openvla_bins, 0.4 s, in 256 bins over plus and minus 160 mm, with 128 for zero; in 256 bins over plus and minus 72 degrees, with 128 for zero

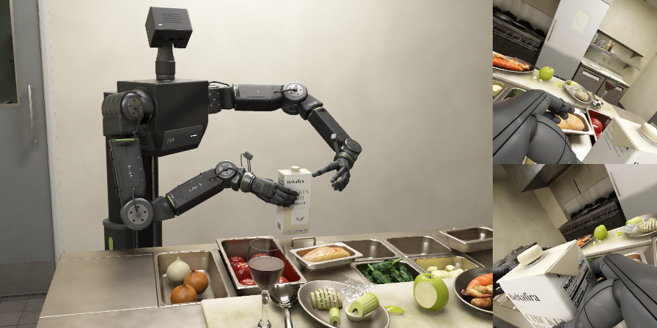R 132 86 1550, 87 26 42, 37 20 -91, 54, tips 13 8 106, 17 75 106, 3 74 105, -11 74 102, -24 76 91. L 242 44 1576, -83 44 -34, -46 -20 86, 81, tips 13 10 103, 18 -89 104, 3 -90 105, -11 -90 102, -24 -88 86. Camera 572, 2 -98 -22

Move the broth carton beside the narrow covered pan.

128 128 128 128 128 128 125 127 128 127 128 128 128 128 128 128 128 128 128 128 128 128 128 128 128 128 128 128 255 128 128 128 128 128 128 128 128 128 128 128 128 128 128 128
